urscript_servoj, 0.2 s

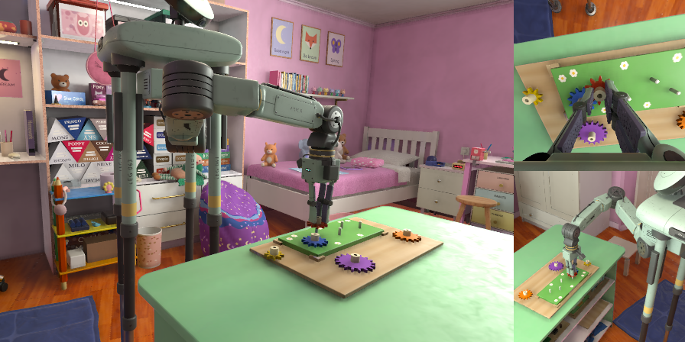R joints 23 107 -89 125 104 -82 97, 524 254 841, 0 0 -100, -6 100 0, 18. Torso joints 609. Base. Camera 1205 -309 1100, -86 48 -17, 48 88 4
servoj([0.4007, 1.8597, -1.5500, 2.1767, 1.8196, -1.4294, 1.6994])
rq_move(217)
set_torso([0.609])
set_base([0.000, 0.000, 0.0000])

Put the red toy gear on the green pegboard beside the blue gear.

servoj([0.3987, 1.8482, -1.5683, 2.1834, 1.7990, -1.4191, 1.7055])
rq_move(227)
